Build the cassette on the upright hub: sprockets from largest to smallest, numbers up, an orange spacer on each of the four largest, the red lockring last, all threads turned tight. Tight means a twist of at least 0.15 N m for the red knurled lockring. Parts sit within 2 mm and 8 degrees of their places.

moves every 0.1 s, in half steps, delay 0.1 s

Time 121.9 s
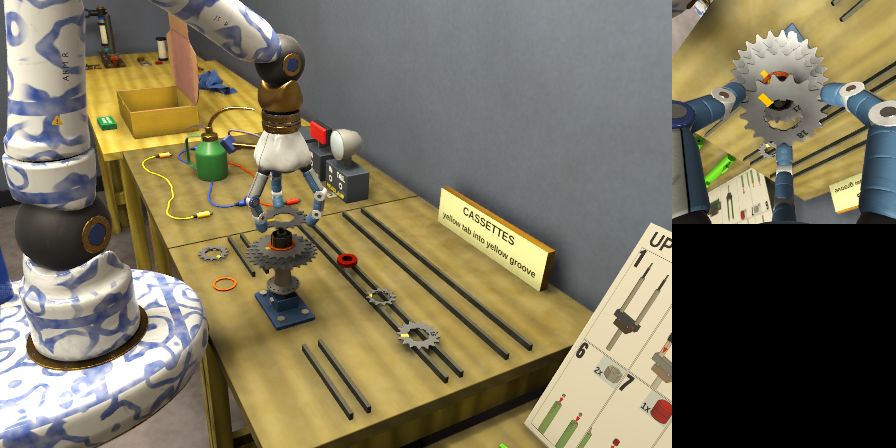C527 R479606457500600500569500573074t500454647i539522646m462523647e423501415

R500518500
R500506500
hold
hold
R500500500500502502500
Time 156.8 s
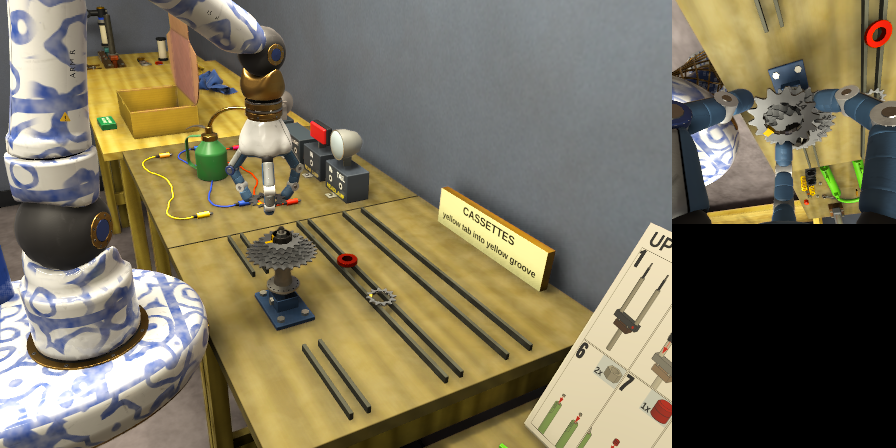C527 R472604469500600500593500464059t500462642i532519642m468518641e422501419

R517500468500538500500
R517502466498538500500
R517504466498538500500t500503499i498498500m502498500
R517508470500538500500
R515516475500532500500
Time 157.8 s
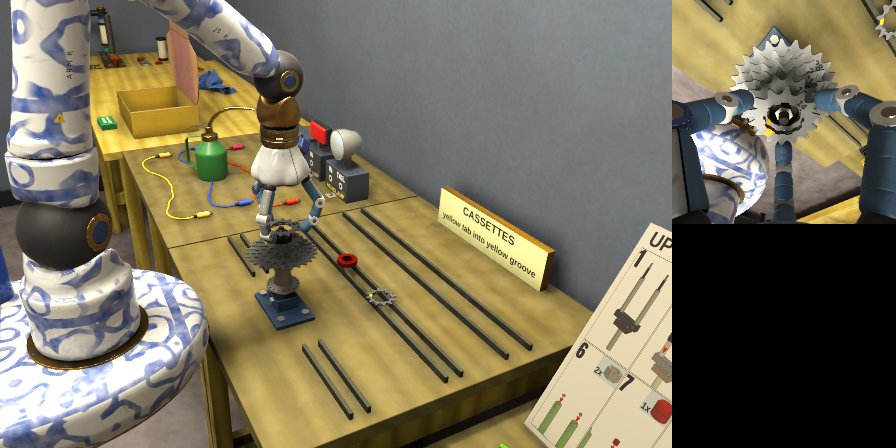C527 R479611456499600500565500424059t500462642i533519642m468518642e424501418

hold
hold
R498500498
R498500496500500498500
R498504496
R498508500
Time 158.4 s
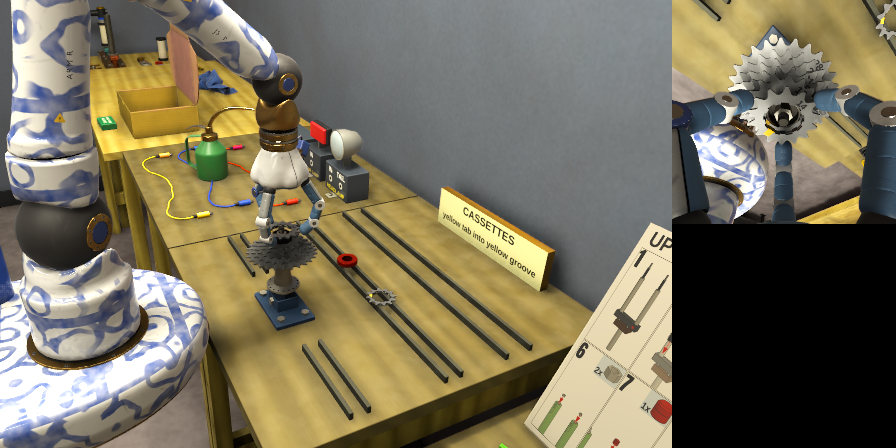C527 R479611456500600500565500424059t500462642i533519642m468518642e424501418

R500510500i497498499m503499499
R500510500
hold
R500502500
hold
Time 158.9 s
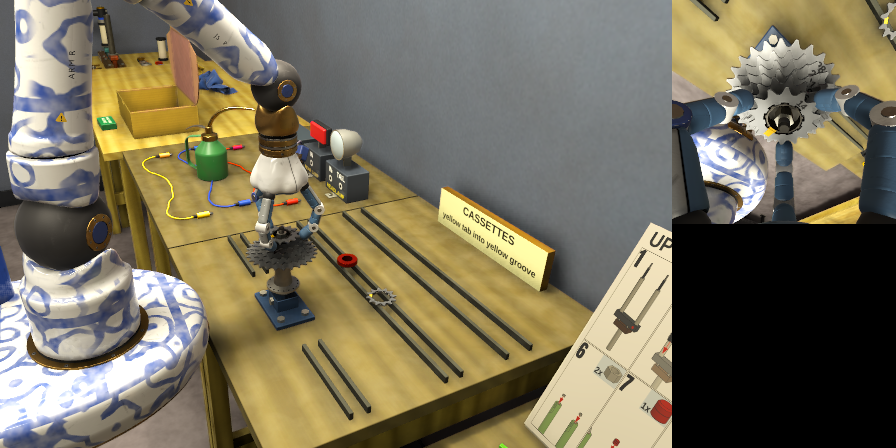C527 R478613456500600500565500424059t500462642i533519642m468519642e424501419

hold
Rt500501500i498499500m501499500
Rt500499500i500500501m501500500
Rt500499501i501500501m499500501
Rt500498502i501501502m498501502
Rt500498503i502501503m498501503
hold
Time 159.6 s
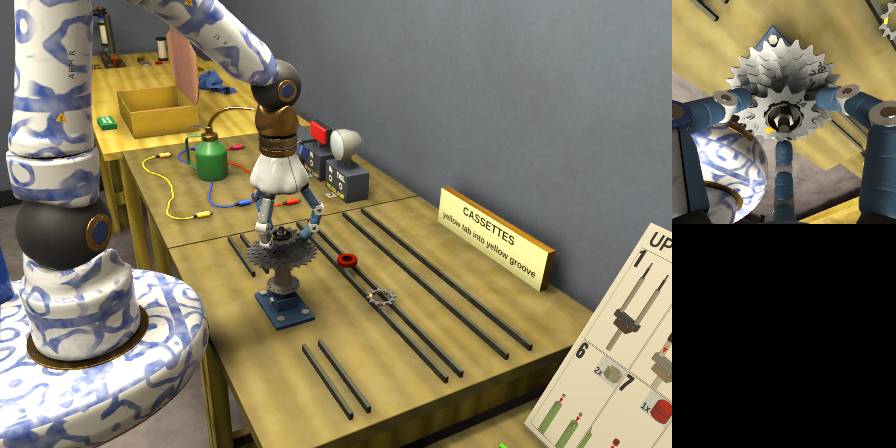C527 R478613456500600500565500424063t500460643i534520644m466520643e424501419

hold
Ri500500501
R500494500t500498500i497499494m502499494
R500482500
R510476501500492500500i498499494m502499494
R528480503500482500500t500507498i495497499m505497499
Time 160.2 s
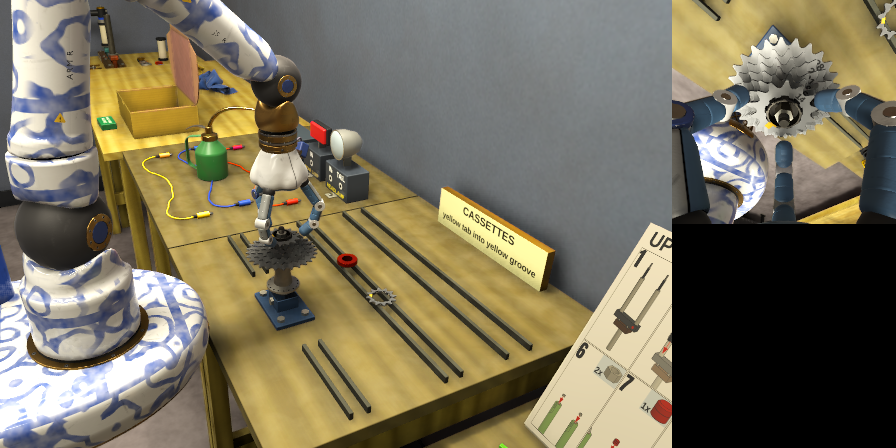C527 R479611456500600500565500424062t500457645i532519640m468519640e424501418

R546490505500474500500t500520493i481489494m519489494
R554496505500468500500t500503495i500500498m500500499e519512550
R556502504500464500500t500500496i503501499m498501499e523514553
R552506505500462500500t500495498i505503496m495503496e528516545
R552516505500462500500t500498498i505503501m494503501
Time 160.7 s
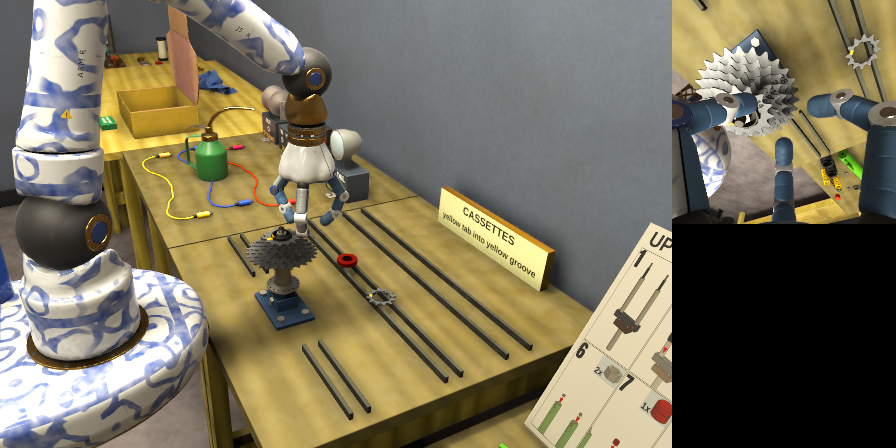C527 R491609457500600500583500444049t500466639i528516637m473516637e427503426

R558526506500464500500t500498499i504502501
R566540507500464498500t500499499m496502503
R572558505500464498500
R574568505500462500500
R570574505500462500500
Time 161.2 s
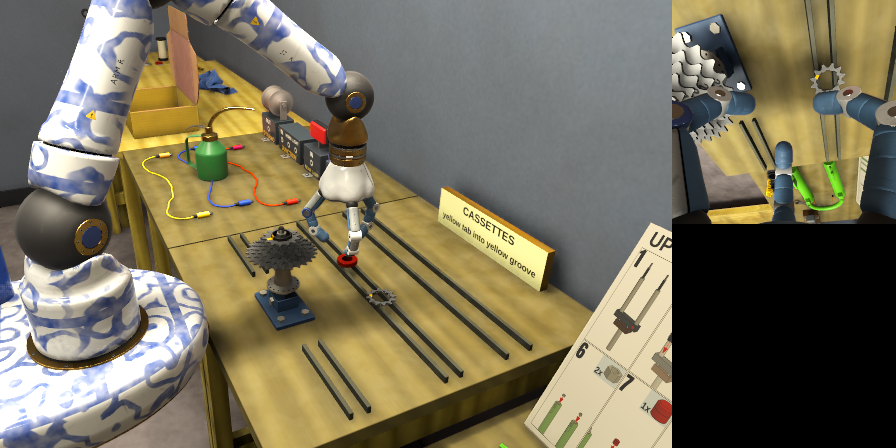C527 R507620459499600499597500475056t500464637i531518638m469518638e440511439

R564572506502464498500
R556570504502466498500
R544560502502472498500
R524546502500486498500
R508526503500496498500
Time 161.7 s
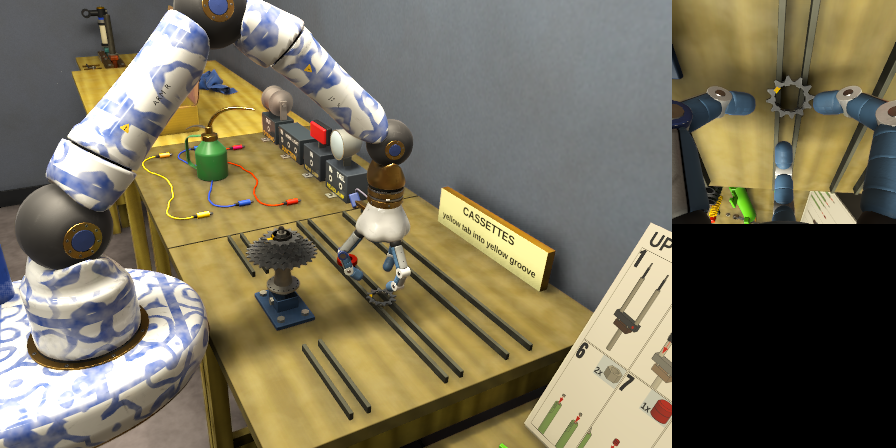C527 R522637460499600499600501503056t500464637i532518638m469518638e459524446

R502510500
hold
hold
R498500500
hold
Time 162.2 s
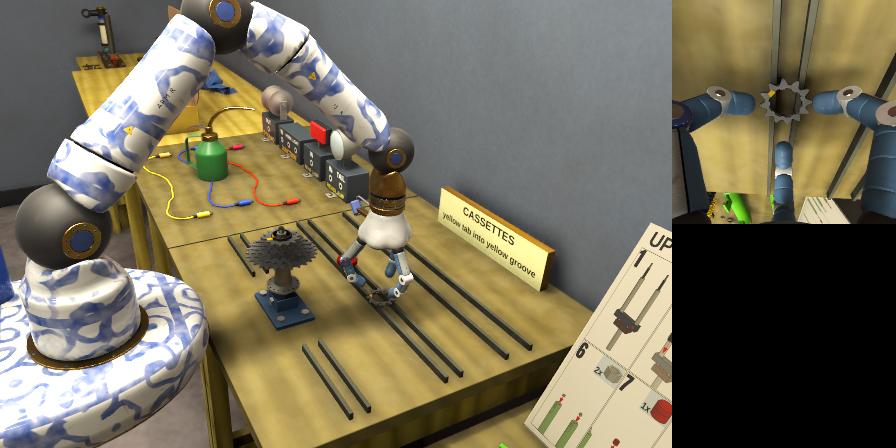C527 R522640460500600499600501504056t500464637i532518638m469518638e461526447

hold
R500504500
R502514500
R502524498502502498500
R502530498
R502528500
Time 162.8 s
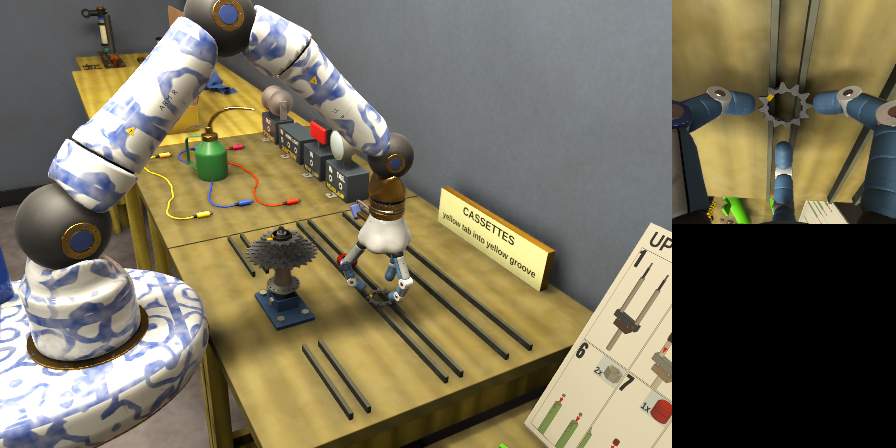C527 R522642460500600500600500503056t500464637i532518638m469518638e462527447

R502522500500502500500
R500516500
R500506500
hold
Rt500502499i497499497m502499497
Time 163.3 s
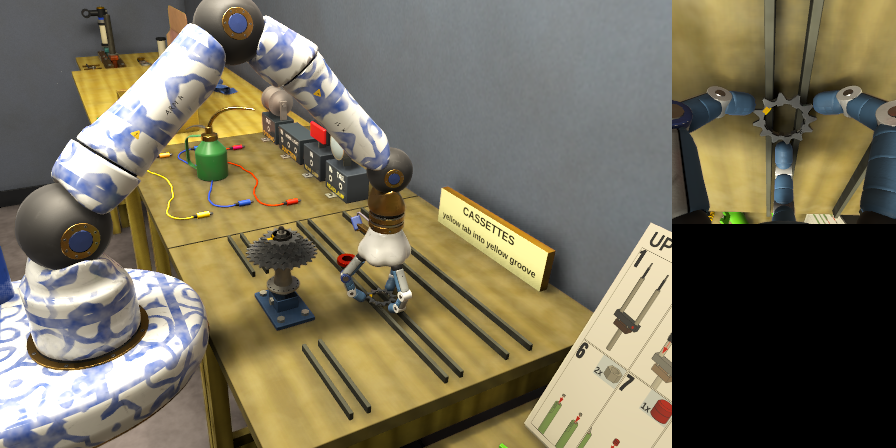C527 R523648460500600500600500502056t500464637i532518638m469518638e464529448

Rt500507496i496497495m504498495
Rt500506496i496498496
Rt500502499i499499500m502499500
Rt500502500i494496500m506496500
Rt500506498i489493497m511493497
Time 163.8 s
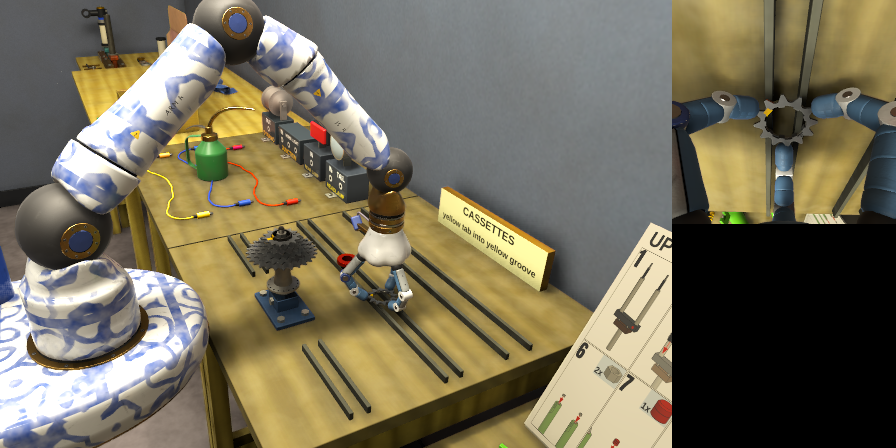C527 R523648460500600500600500502051t500468635i530517634m470517634e464529448

R500498500t500508497i487493495m512493495
R500488500
R500478500t500508497i490495496
R500472500t500506496i492496494m509495494
R500472500t500504496i496498496m505497496
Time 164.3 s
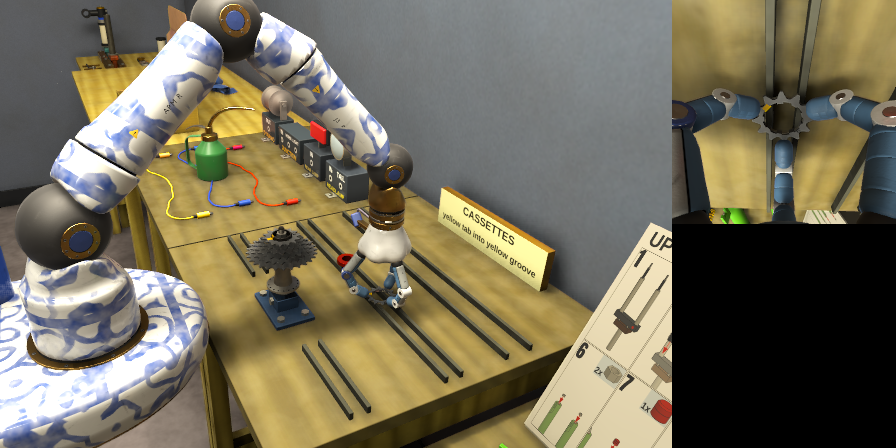C527 R523645460500600500600500502044t500469635i525515634m474515634e463528447

R498484500t500503497i497498497m504498497
R500494500
hold
hold
R498486500
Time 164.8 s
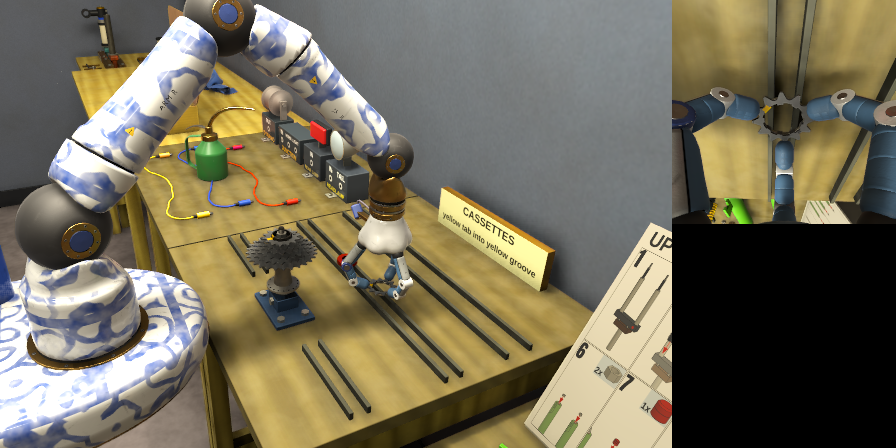C527 R523642460500600500600500502045t500469633i526515633m474516633e462526447

R492472499500498500500
R474452497500488500500
R454434495500480500500
R438420494500474500500
R430414493500470502500
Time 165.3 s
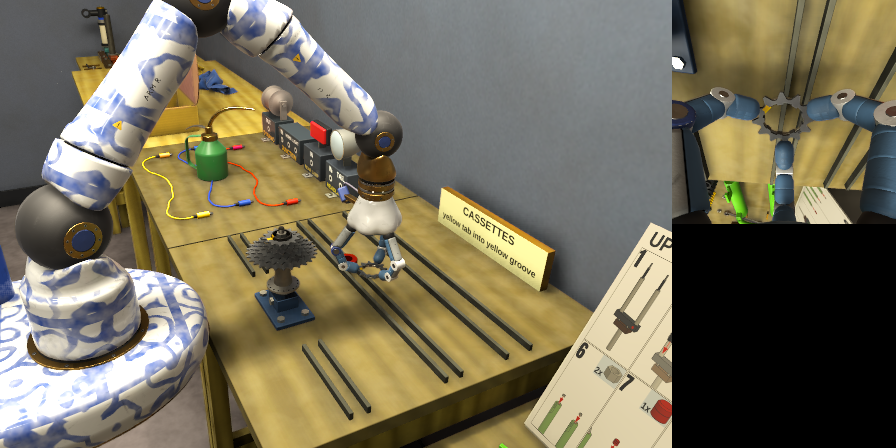C527 R516630459501600501599499512045t500469633i526515633m474516633e455520443

R428414495498468502500
R426414495498470502500
R422416492498472502500
R422422492500472502500
R428442493500470502500
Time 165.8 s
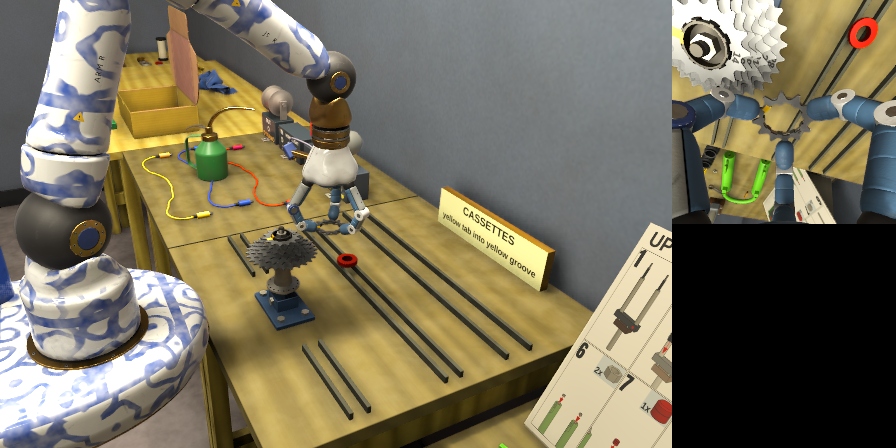C527 R497608458501600500593499538045t500469633i526515633m474516633e435505428

R434462495498468502500
R440486496498466502500
R446506495498468504500
R460528496500478502500i496499498m503497498
R474540499
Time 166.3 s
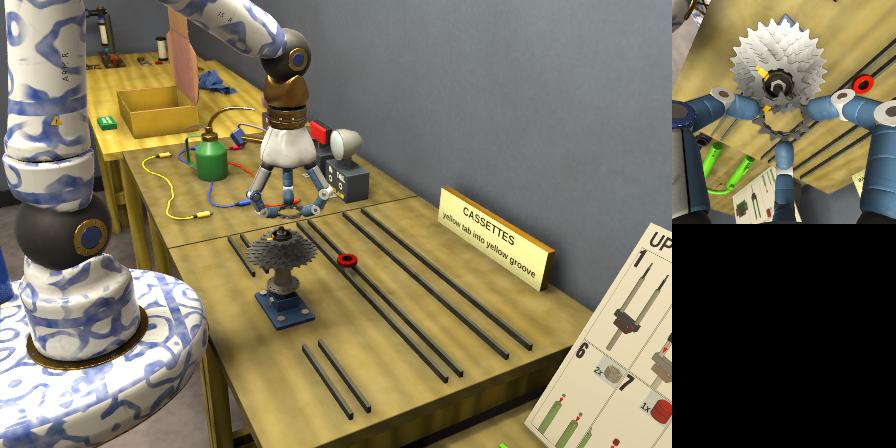C527 R481603456500600500578500562045t500469633i526515633m474516633e424501415

R486540499
R494532499
R500518500
R500508500
hold
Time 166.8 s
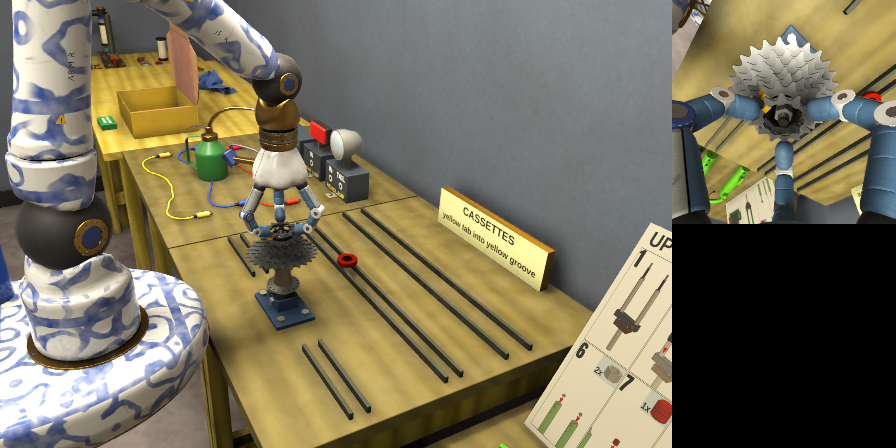C527 R479611456500600500577500564045t500469633i526515633m473516633e425501417

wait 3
R500502500
R500506500
R500508500
R500508500
hold
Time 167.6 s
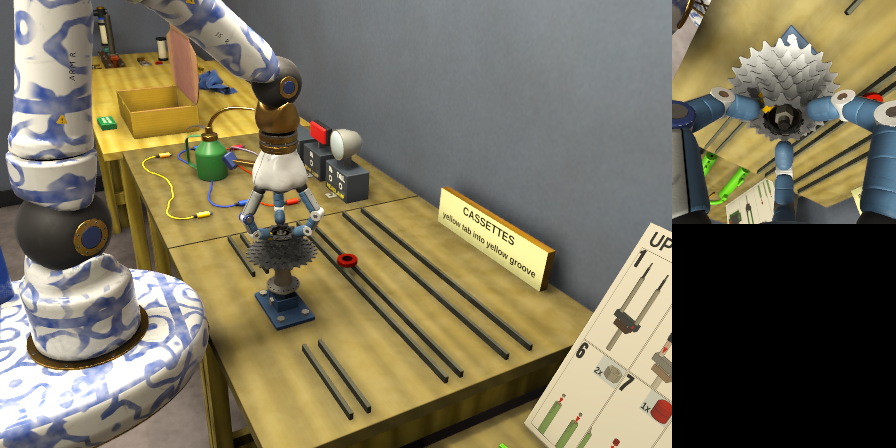C527 R478612456500600500577500564045t500469633i526515633m473516633e425501418

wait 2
Rt500501499i498499499m502498499
Rt500499500i499500500m501500500
Ri501501500m499501500
Rt500498502i502501500m498501501
Rt500498504i502501501m497501502
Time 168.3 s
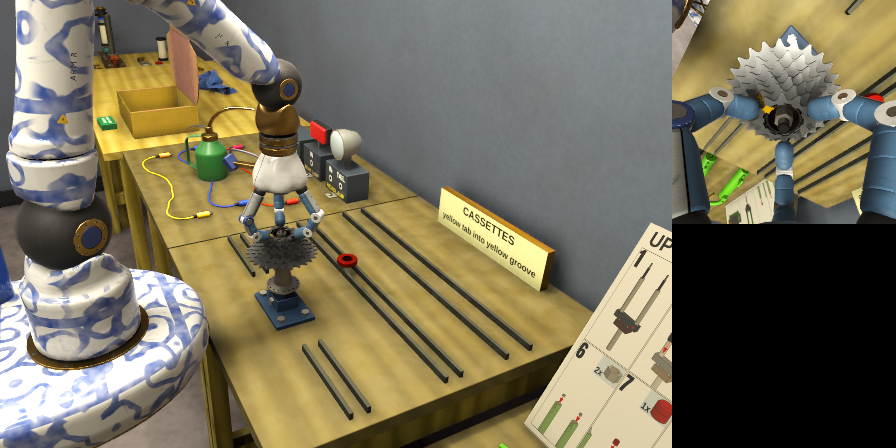C527 R479613456500600500577500564047t500468633i526515633m473516633e426501418

Rt500498504i503502503m496502504
Ri504502504
hold
Rt500499500
Rt500499499i500500501
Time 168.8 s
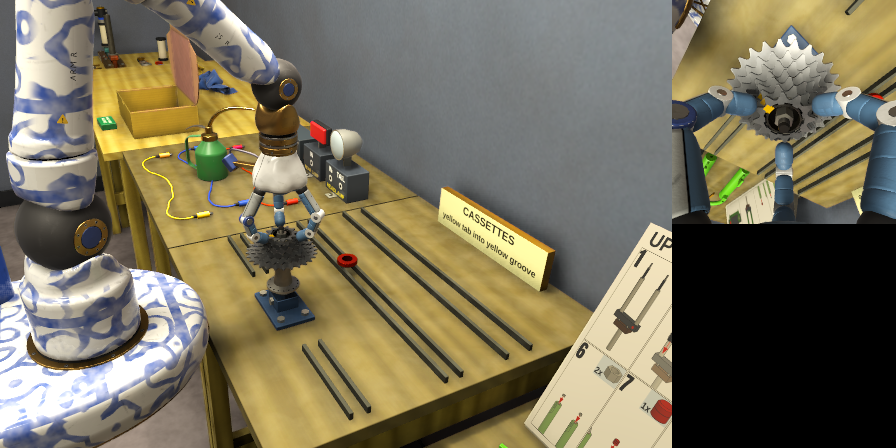C527 R478613456500600500577500564054t500466637i531518636m469518637e425501418

R500494500t500501498i499500500m501499500
R500480500t500505496i495497498m505497498
R504472504500496502500t500509495i489494495m511493495
R507470509500490502500t500501500i499499499m502499499
R516478520500480500500t500502501i495497498m505497498
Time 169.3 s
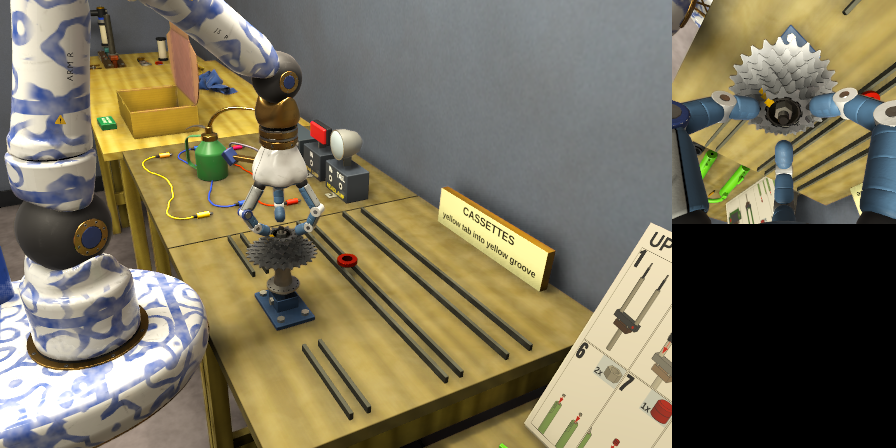C527 R479610456500600500577500564045t500470633i526515635m473515635e425501416

R527488531500470500500t500495502i505503500m495503500
R532496537500464500500t500497500
R531502535500464500500
R527504531500464500500m498501500
R525506529500462500500
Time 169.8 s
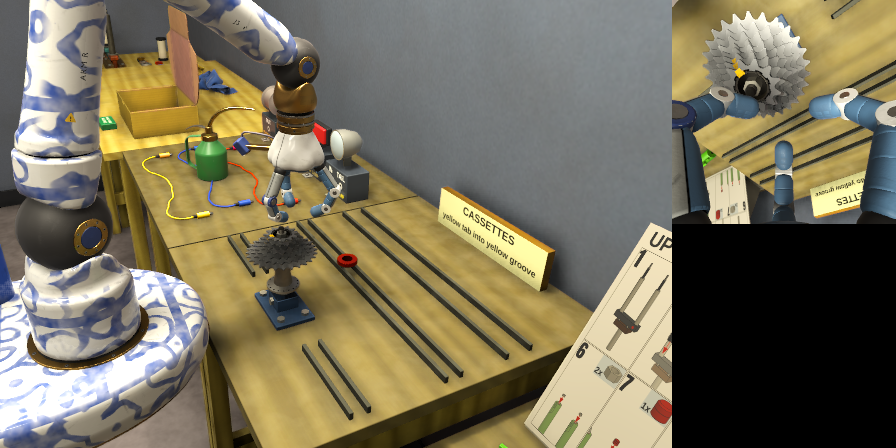C527 R485607464499600500558501582049t500467634i528516634m472516634e429503423

R527512531500462500500
R529520533502462498500e522516540
R532530537502464498500
R536540542502462500500
R540552544500462500500
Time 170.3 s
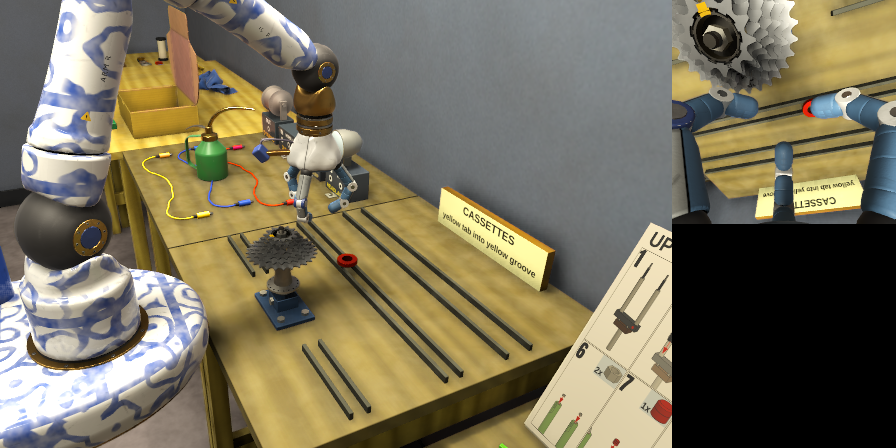C527 R492611473500600500527501596050t500467634i529517634m471516634e435507433

R540558544500462500500
R536560542502464498500
R532560539502464498500
R531560535502464498500
R531560535502462500500
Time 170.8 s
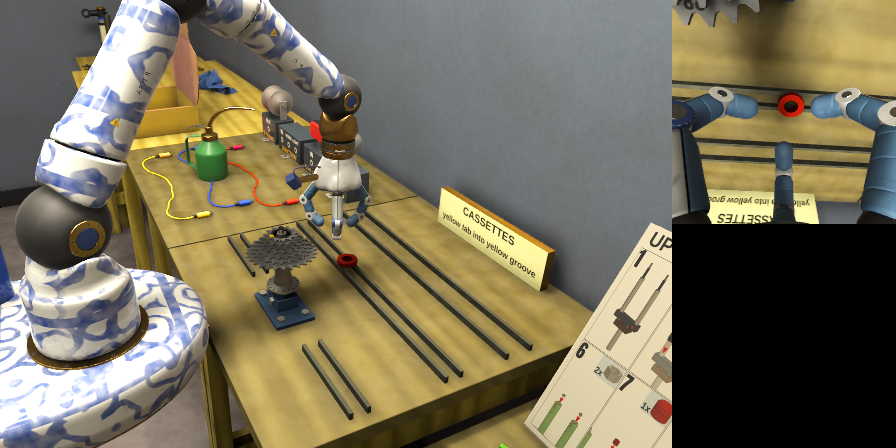C527 R502626484499600499493501600050t500467634i529517634m471516634e448517445

R525554529502470500500
R515542516500484498500
R504526504
R500510500
hold
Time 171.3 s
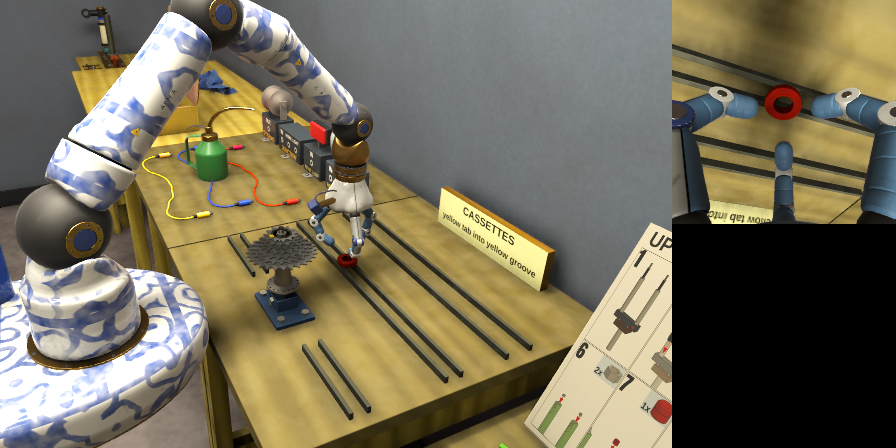C527 R507638490499600499472501596050t500467634i529517634m471516634e456526451

hold
hold
hold
R502510500502500500500
R502520502
R502528502
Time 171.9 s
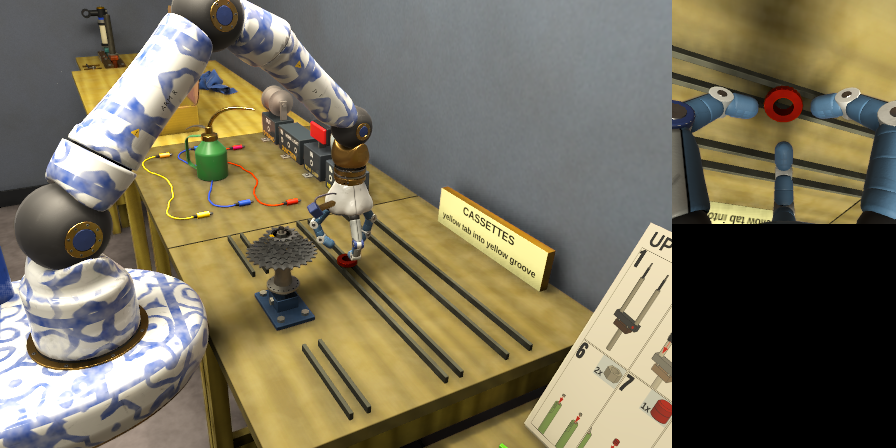C527 R507640490500600500472500596050t500467634i529517634m471516634e456526451

R502528500
R500524500
R500518500
R498512500
hold
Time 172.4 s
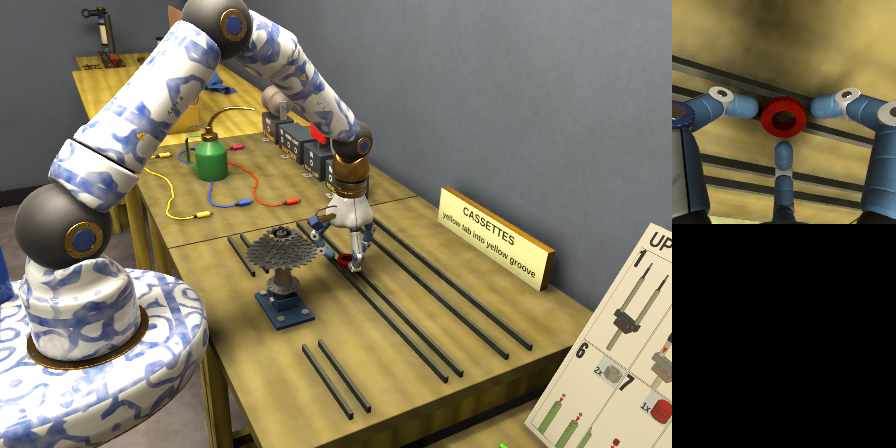C527 R507646490500600500472500596050t500467634i529517634m471516634e459529453

hold
Rt500503499i497498499m503499499
Rt500505499i495497499m505498499
hold
Ri497498499m504498499
Ri495497499m505497499
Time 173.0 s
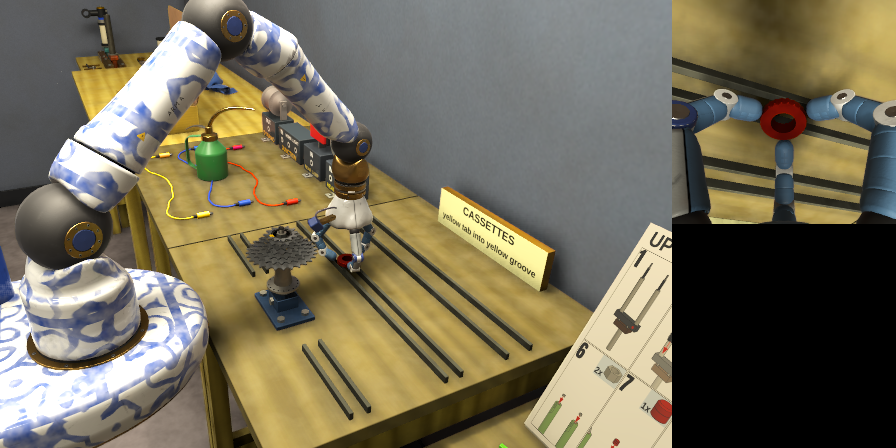C527 R507646490500600500472500596042t500471633i525515633m475515633e459529453

Ri495497500
Rt500506500m504497500
Rt500503499i498499499m502499499
Rt500505497i495497496m505497497
Rt500506496i491495494m509495494
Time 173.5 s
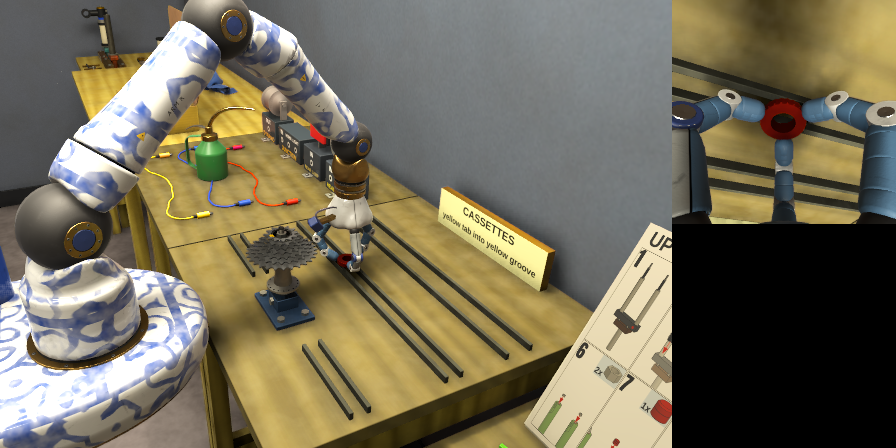C527 R507646490500600500472500596036t500473634i522513634m478513633e459529453

R500498500t500507496i490495494
R500488500i491495495m509495495
R500476500
R500470500t500506497
R500472500
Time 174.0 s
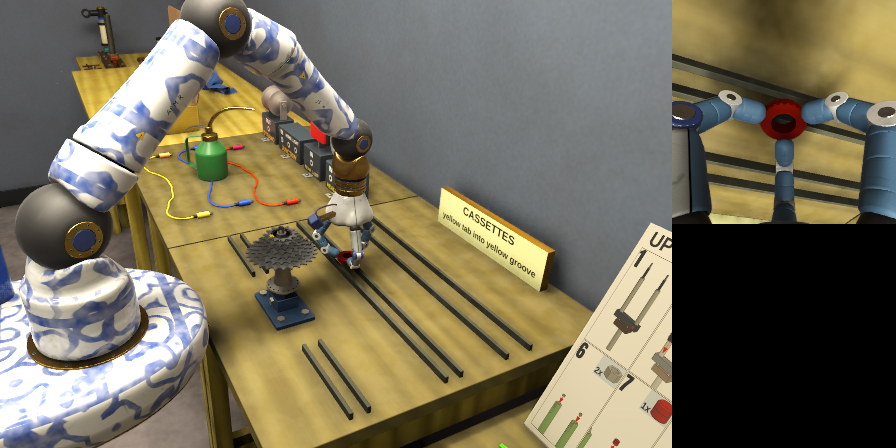C527 R507644490500600500472500596034t500474632i522513632m479513632e458528452

R500482500
hold
hold
hold
R500488498
R497476494500496500500
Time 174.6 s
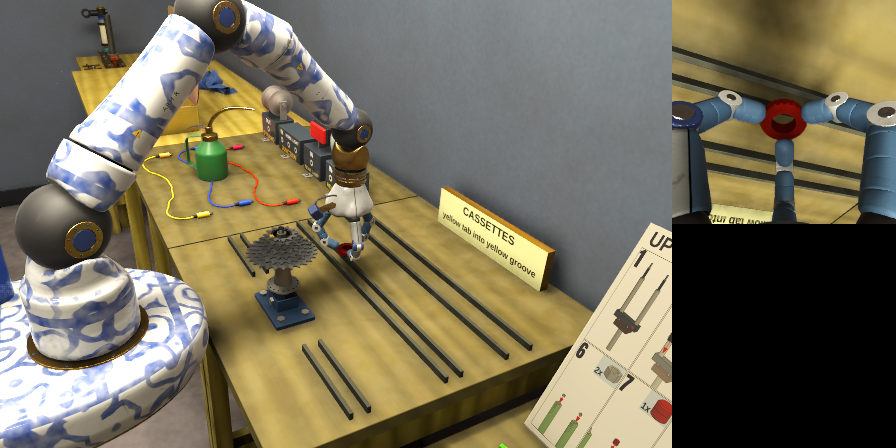C527 R507640490500600500472500596034t500474632i522512632m479513632e457526451

R489466487500484500500
R482460480500472500500
R478458476500464500500
R477460472500462500500
R477460472500462500500
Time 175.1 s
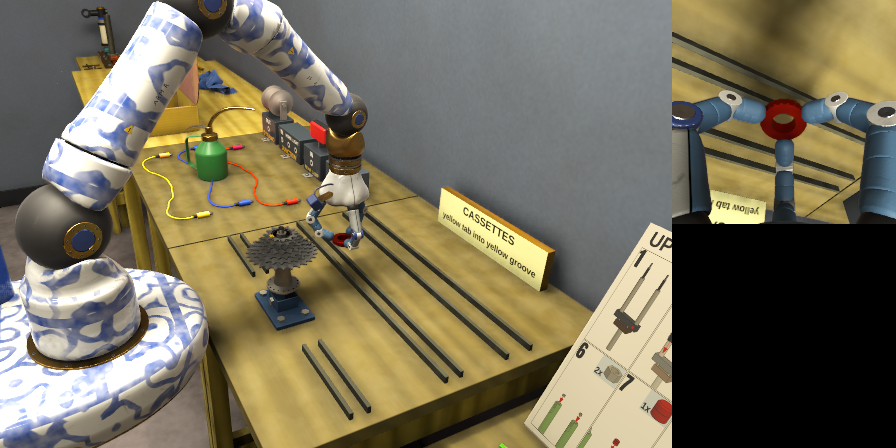C527 R504632486500600500456500590034t500474632i522512632m479513632e453520445

R477460472500464500500
R477460472500464502500
R477462472500464502500
R477462472500462500500
R475460471498464500500
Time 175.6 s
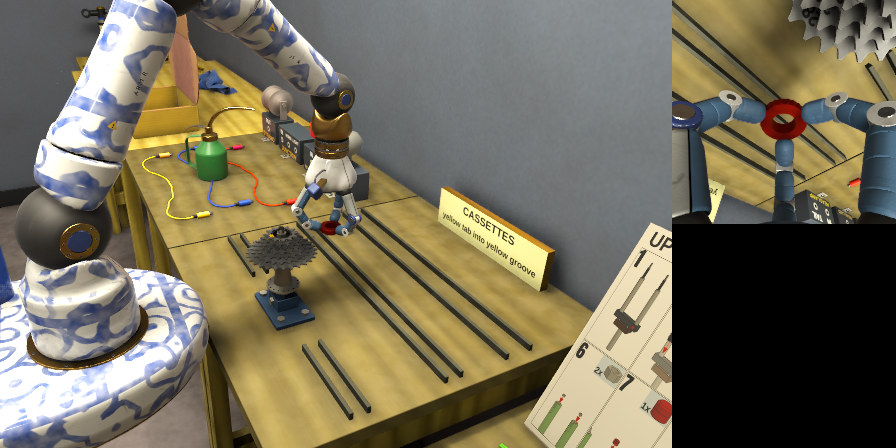C527 R498622479500600501429499570034t500474632i522512632m479513632e447512435

R473458467498464500500
R471456465500464502500
R469458465500464502500
R471462465500464500500
R473468467500464500500
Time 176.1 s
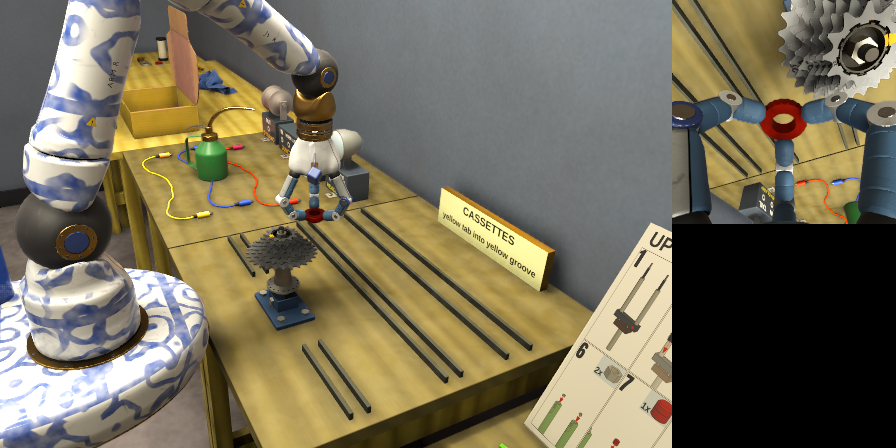C527 R491611470500600501410500543034t500474632i522512632m479513632e438505425

R475474469500464502500
R478482476498464502500
R482488480498464500500
R486492482500464500500
R484496480500464500500
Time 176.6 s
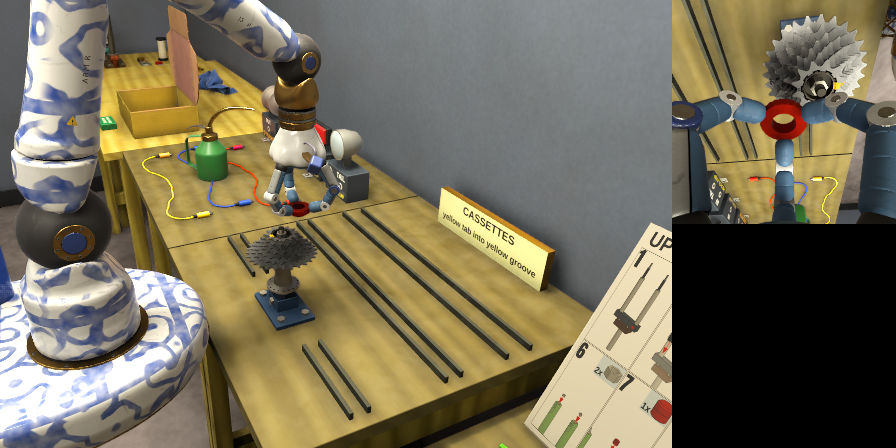C527 R485605463500600500401500512034t500474632i522512632m479513632e430502418

R482500480500464500500
R480504478500464502500
R482510478500468502500
R486516481500474500500
R489522487500486500500
